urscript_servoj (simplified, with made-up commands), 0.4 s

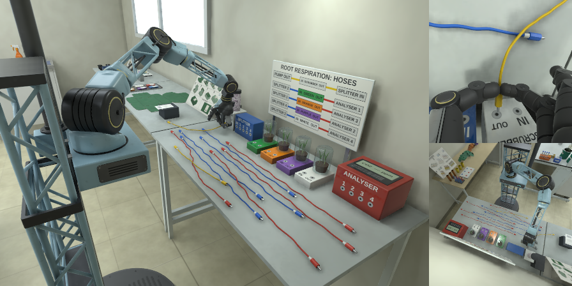R joints -52 71 -46 72 -109 -59 76, 793 460 47, 2 28 -96, -6 96 27, 0, tips 0 -13 158, 30 95 177, 0 8 161, -30 94 176. Torso joints 607. Base. Camera -23 -839 659, 46 78 -43, 86 -51 0
servoj([-0.9036, 1.2321, -0.7948, 1.2591, -1.8996, -1.0286, 1.3196])
rq_move(255)
set_thumb([0.000, -0.013, 0.158])
set_index([0.030, 0.095, 0.177])
set_middle([0.000, 0.008, 0.161])
set_ring([-0.030, 0.094, 0.176])
set_torso([0.607])
set_base([0.000, 0.000, 0.0000])

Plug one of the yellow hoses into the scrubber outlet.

servoj([-0.8863, 1.2452, -0.7967, 1.2278, -1.9031, -1.0393, 1.3272])
set_thumb([0.000, -0.001, 0.151])
set_index([0.030, 0.095, 0.176])
set_middle([0.000, -0.011, 0.148])
set_base([0.000, 0.000, 0.0002])
